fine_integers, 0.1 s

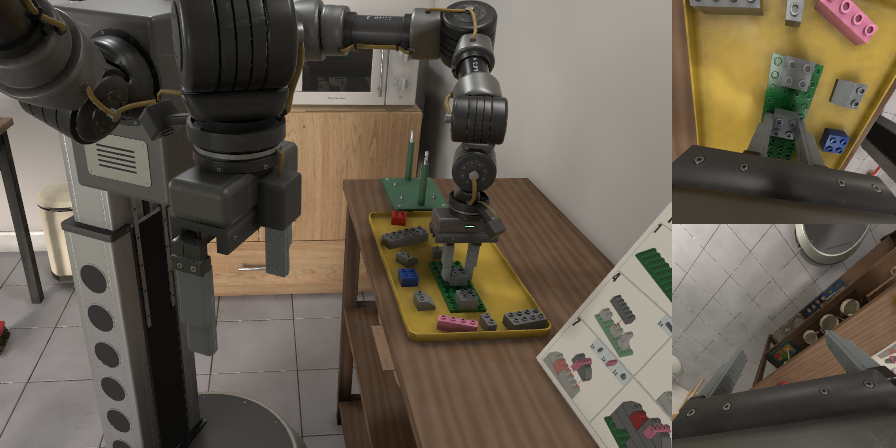R 429 -468 322, 0 0 -100, 0 100 0, 110. L 518 124 36, -1 0 -100, -88 -47 1, 31. Base. Camera 646 -823 603, -32 83 -46, 92 38 4
42914,-46811,32164,-11,-31411,-6,11000,51765,12370,3571,26929,-16095,-67,3053,0,0,0

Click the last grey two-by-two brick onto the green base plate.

42865,-46822,32181,-11,-31416,-4,11000,51781,12366,3239,26954,-16115,-1,0,0,0,2
